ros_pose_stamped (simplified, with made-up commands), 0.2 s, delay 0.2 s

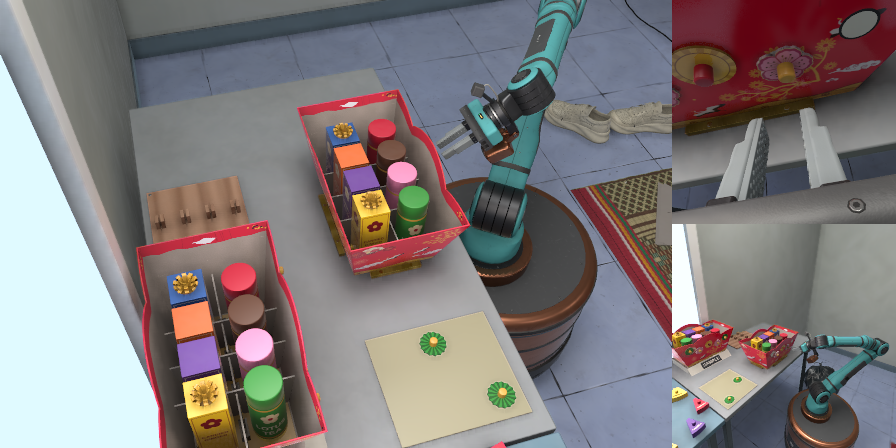R 295 -27 105, 78 -29 -56, -34 -94 0, 26. Base. Camera 1160 734 1188, -38 -51 -77, -81 59 1
pose: {position: {x: 0.2946, y: -0.0265, z: 0.1051}, orientation: {x: 0.869, y: -0.155, z: 0.464, w: 0.082}}
gripper: {position: 0.0255}
base: {forward: 0.0000, left: 0.0000, turn_left: 0.000}

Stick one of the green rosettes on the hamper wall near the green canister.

pose: {position: {x: 0.3030, y: 0.0199, z: 0.1071}, orientation: {x: 0.869, y: -0.154, z: 0.463, w: 0.082}}
base: {forward: 0.0001, left: 0.0000, turn_left: 0.000}
